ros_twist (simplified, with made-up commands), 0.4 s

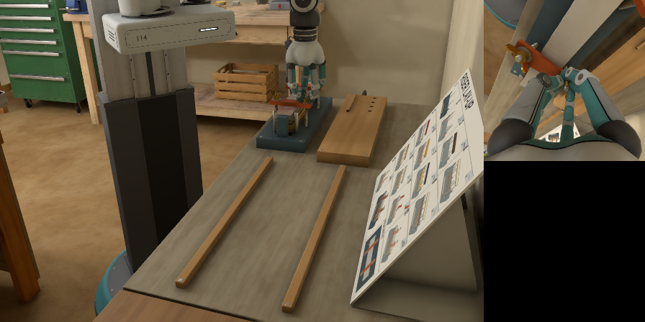R 349 323 86, 0 0 -100, 87 49 0, 16, tips 0 -8 146, 11 -11 148, 13 9 145, -2 23 146, -8 -5 147. Camera 1382 -329 491, -82 37 -44, 43 90 -5

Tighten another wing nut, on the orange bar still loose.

twist: {linear: {x: 0.000, y: 0.000, z: 0.000}, angular: {x: 0.00, y: 0.00, z: 0.00}}
gripper: {position: 0.027}
thumb: {thumb_x: 0.000, thumb_y: -0.028, thumb_z: 0.002}
index: {index_x: 0.021, index_y: -0.004, index_z: -0.001}
middle: {middle_x: 0.012, middle_y: 0.021, middle_z: 0.002}
ring: {ring_x: -0.019, ring_y: 0.015, ring_z: 0.003}
little: {little_x: -0.028, little_y: -0.005, little_z: 0.001}
